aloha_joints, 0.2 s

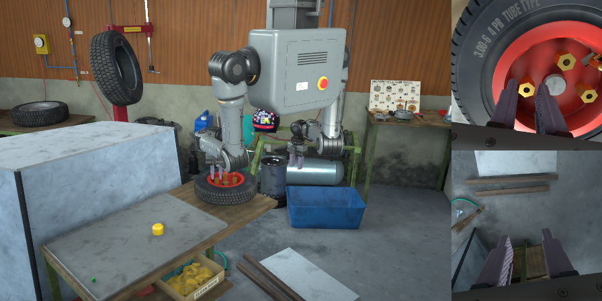R joints -14 -9 32 106 -52 -90 -81, 299 -341 112, 1 0 -100, -98 -18 -1, 40. L joints 0 -7 -5 92 -70 -97 -138, 376 96 133, 0 0 -100, -54 -84 0, 26. Torso joints 642. Base. Camera -940 876 837, 79 -50 -35, -54 -84 -1
[0.006, -0.125, -0.092, 1.598, -1.219, -1.698, -2.407, 0.28, -0.239, -0.149, 0.555, 1.856, -0.906, -1.566, -1.414, 0.43, 0.642, 0.000, 0.000, 0.000]

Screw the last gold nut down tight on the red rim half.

[-0.021, -0.107, -0.125, 1.639, -1.062, -1.691, -2.160, 0.28, -0.239, -0.150, 0.555, 1.857, -0.906, -1.566, -1.415, 0.43, 0.642, 0.000, 0.000, 0.000]
